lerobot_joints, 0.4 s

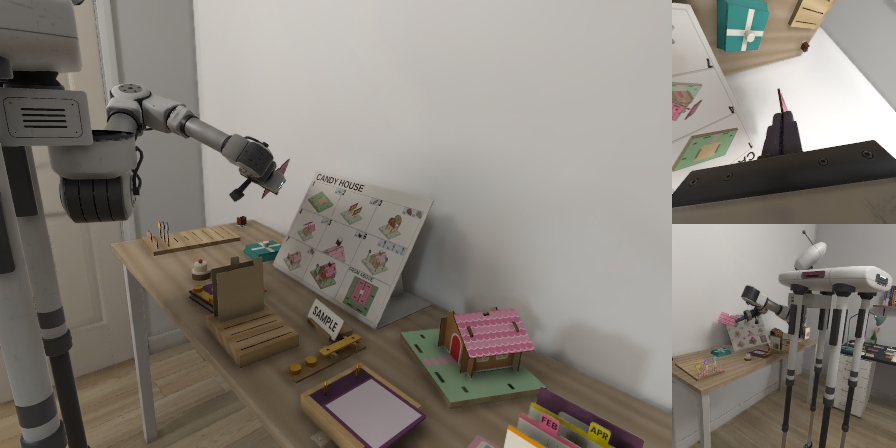R joints -79 114 91 139 129 105 -91, 648 224 1074, 43 79 -44, -67 60 43, 2. Torso joints 650. Base. Camera 239 -830 1301, 50 82 -29, 86 -51 4
{"j1.pos": -79.4, "j2.pos": 114.2, "j3.pos": 90.8, "j4.pos": 138.8, "j5.pos": 129.1, "j6.pos": 105.3, "j7.pos": -91.4, "grip.pos": 2, "t1.pos": 650.1, "forward.pos": 0.0, "left.pos": 0.0, "turn_left.pos": 0.0}

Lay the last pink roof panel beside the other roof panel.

{"j1.pos": -66.9, "j2.pos": 118.2, "j3.pos": 87.7, "j4.pos": 142.3, "j5.pos": 123.4, "j6.pos": 110.1, "j7.pos": -88.0, "grip.pos": 0, "t1.pos": 650.2, "forward.pos": 0.0, "left.pos": 0.0, "turn_left.pos": 0.0}
